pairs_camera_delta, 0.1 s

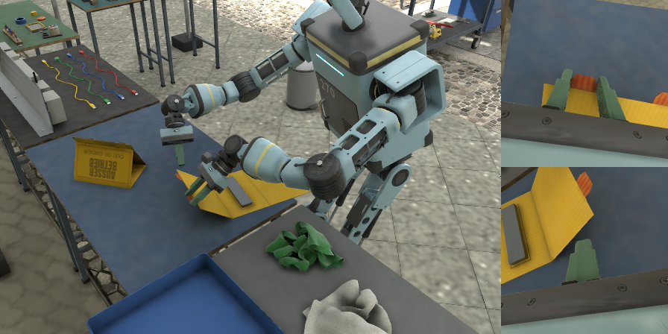R -241 -17 1537, 18 96 -21, -97 14 -17, 0. L -181 94 1366, -69 71 11, -45 -54 71, 35. Base. Camera 1792, 0 -80 -60

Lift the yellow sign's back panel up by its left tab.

R: position x=+0 y=+0 z=+0 | L: position x=+21 y=-24 z=-3 rotation rx=-2.0 ry=-2.6 rz=+4.3 grip=-5 | base forward=+0 left=+0 turn_left=+0.0
